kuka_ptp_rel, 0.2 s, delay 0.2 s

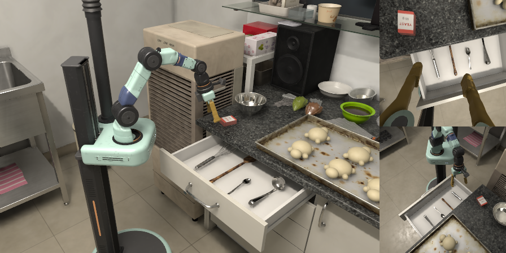R joints -31 22 94 -7 47 17, 386 178 941, 30 8 -95, 30 -95 1, 82. Torso joints 665. Camera 394 -1060 1593, -8 86 -50, 100 9 0

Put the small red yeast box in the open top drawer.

PTP_REL {A1 -4.12, A2 7.87, A3 -6.74, A4 -2.77, A5 -3.99, A6 3.27}
